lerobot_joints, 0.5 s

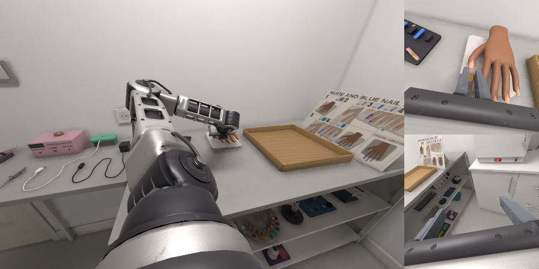R joints -4 60 47 135 -85 75 0, 379 -301 242, 76 49 -42, 55 -84 0, 110. L joints 51 113 -68 115 -134 79 105, 258 666 89, 3 77 -64, 100 -4 0, 13. Torso joints 313. Base. Head 78 27. Camera 59 89 396, 19 87 -45, 98 -21 0
{"right_j1.pos": -4.1, "right_j2.pos": 60.0, "right_j3.pos": 46.5, "right_j4.pos": 134.6, "right_j5.pos": -85.1, "right_j6.pos": 74.6, "right_j7.pos": -0.3, "right_grip.pos": 100, "left_j1.pos": 50.9, "left_j2.pos": 113.1, "left_j3.pos": -68.0, "left_j4.pos": 114.8, "left_j5.pos": -134.1, "left_j6.pos": 78.5, "left_j7.pos": 105.2, "left_grip.pos": 11, "t1.pos": 312.9, "forward.pos": 0.0, "left.pos": 0.0, "turn_left.pos": 0.0, "pan.pos": 77.9, "tilt.pos": 27.0}

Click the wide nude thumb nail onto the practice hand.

{"right_j1.pos": -4.1, "right_j2.pos": 60.1, "right_j3.pos": 46.5, "right_j4.pos": 134.6, "right_j5.pos": -85.1, "right_j6.pos": 74.6, "right_j7.pos": -0.3, "right_grip.pos": 100, "left_j1.pos": 50.4, "left_j2.pos": 112.9, "left_j3.pos": -69.1, "left_j4.pos": 109.8, "left_j5.pos": -134.1, "left_j6.pos": 73.7, "left_j7.pos": 102.3, "left_grip.pos": 3, "t1.pos": 312.9, "forward.pos": 0.2, "left.pos": 0.0, "turn_left.pos": 0.0, "pan.pos": 77.9, "tilt.pos": 27.0}
